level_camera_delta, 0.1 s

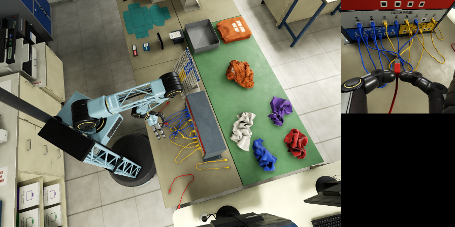R -126 1501 502, 67 73 -12, -6 -11 -99, 6, tips 0 -17 158, 30 126 155, 0 12 160, -30 126 156. Camera 1659, -5 93 37, 100 5 0

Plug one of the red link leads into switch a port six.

R555501494501489500494t500507496i500500500m500489494r500499501
